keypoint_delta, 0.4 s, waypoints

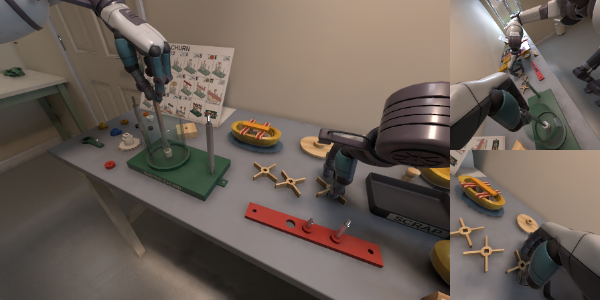R 271 337 311, 1 100 -1, 38 0 92, 46, tips 21 25 153, 33 91 155, 9 91 154. L -165 154 420, 0 100 3, -95 -1 30, 0, tips 22 -44 153, 25 -67 155, 9 -56 78. Base. Camera 374, 0 61 79, 100 0 0

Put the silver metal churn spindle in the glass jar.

R500512500501501504497501496t500500500i500500500m500500500 L500514500500500500500500500t505484494i503516494m500500500 B500500500
